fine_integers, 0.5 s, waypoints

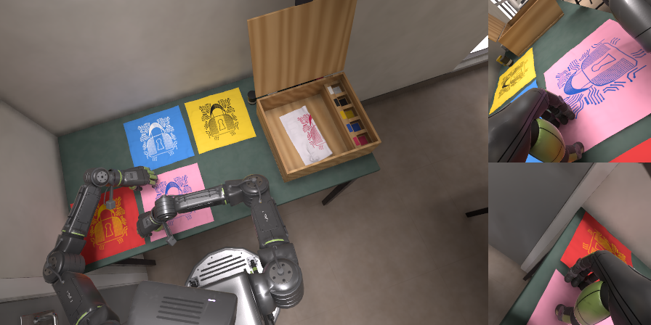R 348 144 19, 1 -2 -100, -1 100 -2, 36, tips 15 21 125, 21 72 125, 4 73 125, -13 74 122, -28 76 110. L 528 138 17, -1 1 -100, 2 100 1, 37, tips 15 -21 124, 21 -73 126, 4 -73 126, -13 -73 122, -27 -75 109. Base. Camera 100 -162 1194, 32 -8 -95, -33 -94 -3
34836,14397,1919,-220,31356,-359,3607,1494,2144,12467,2064,7240,12516,418,7263,12534,-1268,7353,12170,-2768,7562,10964,52825,13820,1739,-286,-31360,-156,3682,1485,-2106,12419,2111,-7271,12554,399,-7305,12574,-1274,-7347,12181,-2739,-7498,10888,0,0,0

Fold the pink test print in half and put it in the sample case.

34897,14476,1634,-212,31356,-351,3612,1507,2169,12469,2061,7196,12514,421,7219,12530,-1265,7359,12167,-2763,7580,10963,52908,13823,1504,-278,-31362,-163,3702,1500,-2102,12421,2107,-7256,12552,402,-7312,12570,-1270,-7368,12177,-2733,-7517,10888,-2,-4,0
